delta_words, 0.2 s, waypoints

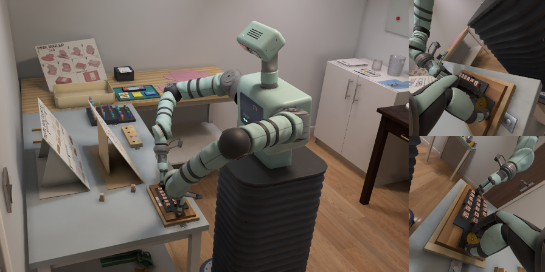R -117 924 1440, 0 100 0, 5 0 -100, 21, tips 12 21 105, 20 55 106, 6 55 106. L -42 925 1256, 0 100 0, 3 0 -100, 22, tips 13 -20 104, 20 -54 106, 6 -55 105. Base. Camera 970, 2 44 90, 100 -5 0

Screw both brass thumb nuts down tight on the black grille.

R down 1 cw 1 close 15t501510498i500496500m500497500 L down 1 tipaway 0 close 2t500500499i500500500m500503500
